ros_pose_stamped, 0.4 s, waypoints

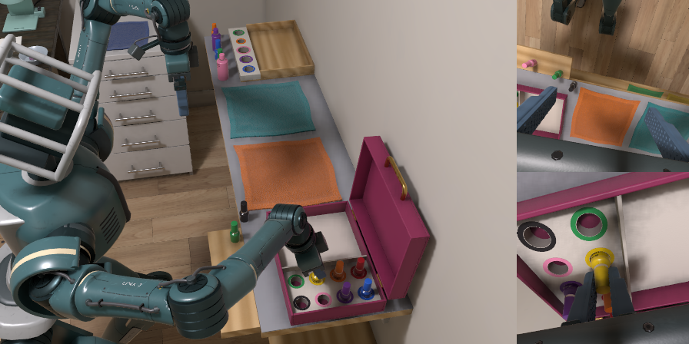R 577 -163 859, 38 0 -92, 0 100 0, 16. L 317 154 1156, 0 0 -100, 0 100 0, 110. Base. Camera 318 -872 1910, 12 70 -70, 99 -17 -1
right_pose: {position: {x: 0.5766, y: -0.1631, z: 0.8592}, orientation: {x: -0.001, y: 0.981, z: 0.001, w: 0.194}}
right_gripper: {position: 0.0163}
left_pose: {position: {x: 0.3174, y: 0.1540, z: 1.1555}, orientation: {x: -0.001, y: 1.000, z: -0.001, w: 0.000}}
left_gripper: {position: 0.1100}
base: {forward: 0.0000, left: 0.0000, turn_left: 0.000}

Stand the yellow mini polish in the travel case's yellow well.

right_pose: {position: {x: 0.5766, y: -0.1632, z: 0.8591}, orientation: {x: -0.001, y: 0.981, z: 0.001, w: 0.194}}
right_gripper: {position: 0.0327}
